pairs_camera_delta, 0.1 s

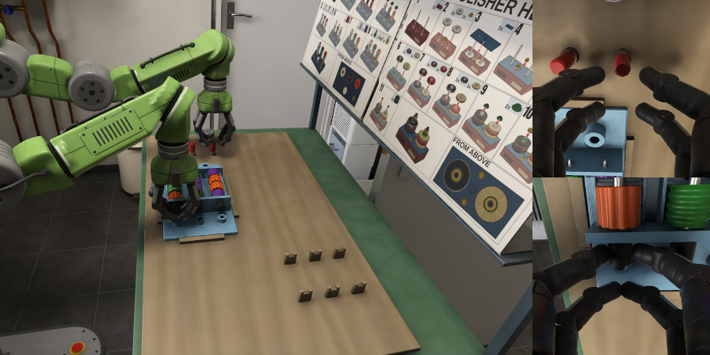R -195 75 824, -10 83 54, 96 -6 26, 16, tips 18 -16 147, 18 16 147, -18 6 144, -18 -7 144. L -149 -111 1082, -9 83 54, 97 -6 25, 28, tips 18 22 147, 18 -22 146, -18 -22 147, -18 22 146. Base. Camera 582, 9 -83 -54

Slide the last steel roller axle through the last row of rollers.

R: position x=+0 y=-1 z=+1 grip=+2 thumb thumb_x=+0 thumb_y=-2 thumb_z=+0 index index_x=+0 index_y=+0 index_z=+0 middle middle_x=+0 middle_y=+2 middle_z=+0 ring ring_x=+0 ring_y=-2 ring_z=+0 | L: position x=-1 y=+14 z=+10 grip=-1 index index_x=+0 index_y=+0 index_z=+0 middle middle_x=+0 middle_y=+0 middle_z=+0 ring ring_x=+0 ring_y=+0 ring_z=+0 | base forward=+0 left=+0 turn_left=+0.0
